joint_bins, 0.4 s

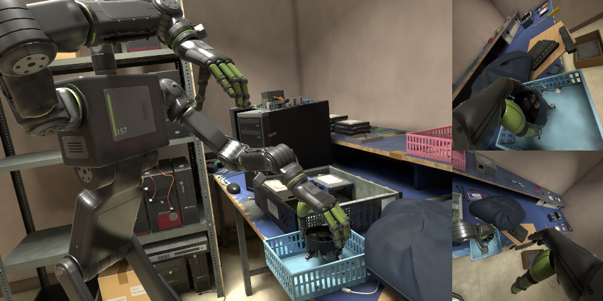R joints 113 31 -84 112 -102 93 -100, 455 -68 440, 0 0 -100, 100 0 0, 96, tips 15 -12 123, 21 106 124, 4 106 125, -13 107 122, -28 104 102. L joints 38 15 -42 79 20 -60 21, 601 73 88, 9 -3 -100, -95 30 -10, 81, tips 16 0 124, 21 -94 126, 4 -96 125, -13 -95 122, -27 -91 109. Torso joints 465. Camera 819 -624 469, -54 82 -19, 84 52 -13

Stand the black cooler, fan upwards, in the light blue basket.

128 128 128 128 128 128 128 255 128 128 128 128 128 128 128 128 128 128 128 128 128 128 128 123 125 126 113 124 145 126 175 128 128 128 128 128 128 128 128 128 128 128 128 128 128 128 128
